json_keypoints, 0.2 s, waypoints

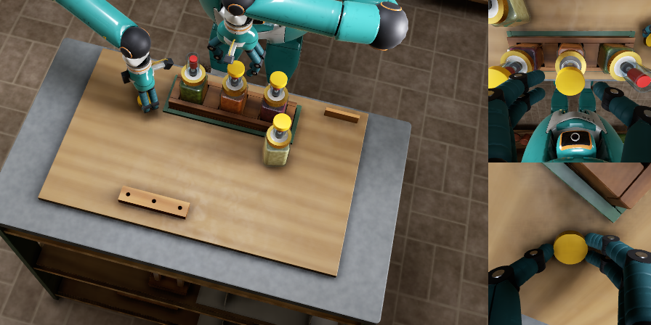R 414 -206 33, 0 1 -100, 77 64 1, 36, tips 0 -27 146, 12 26 147, -12 26 147. L 382 21 238, -2 1 -100, -5 -100 -1, 57, tips 0 37 145, 12 -36 147, -12 -37 147. Base. Camera 1229 186 1479, -44 -6 -90, -25 97 6
{"right": {"points": [413.9, -207.8, 152.7, 392.2, -223.7, 32.5, 434.9, -188.3, 32.9], "thumb": [0.0, -26.9, 145.9], "index": [11.5, 25.6, 146.9], "middle": [-11.5, 25.8, 146.9]}, "left": {"points": [384.3, 19.5, 357.7, 379.7, -17.5, 237.4, 383.6, 59.0, 238.1], "thumb": [0.0, 36.8, 145.3], "index": [11.5, -36.4, 146.8], "middle": [-11.5, -37.1, 147.0]}, "base": [0.0, 0.0, 0.000]}

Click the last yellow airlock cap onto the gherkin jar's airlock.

{"right": {"points": [414.0, -207.6, 153.1, 399.2, -217.9, 32.9, 428.0, -193.9, 33.2], "thumb": [0.0, -2.7, 135.9], "index": [11.5, 7.9, 140.8], "middle": [-11.5, 7.7, 140.9]}, "left": {"points": [413.2, 39.8, 364.6, 407.9, -6.8, 244.1, 412.8, 89.3, 245.1], "thumb": [0.0, 47.1, 145.1], "index": [11.5, -46.2, 146.5], "middle": [-11.5, -46.3, 146.8]}, "base": [-0.2, 0.0, 0.000]}
